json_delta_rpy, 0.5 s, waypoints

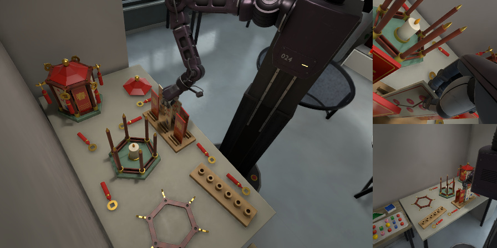R 284 -374 180, -9 -15 -98, 86 -51 0, 1, tips 13 31 104, 20 45 105, 5 44 105, -8 34 51, -17 34 46. Base. Camera 853 -21 910, -57 -25 -78, -54 83 12

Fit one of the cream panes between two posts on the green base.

{"arm": {"position": {"x": 7.6, "y": 2.8, "z": 34.1}, "rotation": {"roll": 0.1, "pitch": 0.0, "yaw": 0.5}, "grip": 0.00, "thumb": {"thumb_x": 0.8, "thumb_y": 10.3, "thumb_z": -3.3}, "index": {"index_x": -1.2, "index_y": -4.7, "index_z": -1.9}, "middle": {"middle_x": -0.3, "middle_y": -5.8, "middle_z": -2.9}, "ring": {"ring_x": 0.1, "ring_y": 1.0, "ring_z": -3.1}, "little": {"little_x": -0.3, "little_y": 0.9, "little_z": -3.1}}, "base": {"forward": 0.1, "left": 0.0, "turn_left": 0.0}}
